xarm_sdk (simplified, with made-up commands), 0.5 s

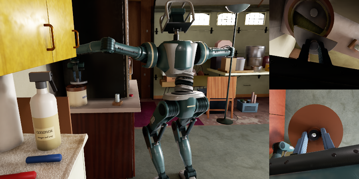R 353 -337 185, 29 2 -96, 6 -100 0, 35. L 220 696 207, 15 -4 -99, -18 -98 1, 22. Base. Camera -1196 754 462, 92 -32 -24, -33 -94 -1
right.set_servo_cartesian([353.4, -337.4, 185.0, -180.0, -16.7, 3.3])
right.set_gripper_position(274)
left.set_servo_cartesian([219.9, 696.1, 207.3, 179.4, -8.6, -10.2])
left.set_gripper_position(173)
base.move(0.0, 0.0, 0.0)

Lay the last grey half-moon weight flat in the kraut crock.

right.set_servo_cartesian([352.9, -337.5, 186.2, -180.0, -16.8, 3.3])
right.set_gripper_position(197)
left.set_servo_cartesian([247.6, 720.6, 197.2, 180.4, -9.2, -19.9])
left.set_gripper_position(11)
base.move(-0.1, 0.2, 0.0)
